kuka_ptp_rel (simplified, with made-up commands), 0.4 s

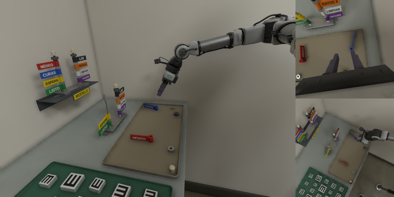R joints 66 99 -99 112 -87 51 5, 770 -16 124, 35 31 -89, 66 -75 0, 38. Torso joints 657. Camera 256 467 381, 73 -57 -38, -63 -78 -5

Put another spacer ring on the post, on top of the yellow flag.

PTP_REL {A1 5.92, A2 -0.27, A3 -6.99, A4 4.09, A5 -16.94, A6 -3.89, A7 26.93}
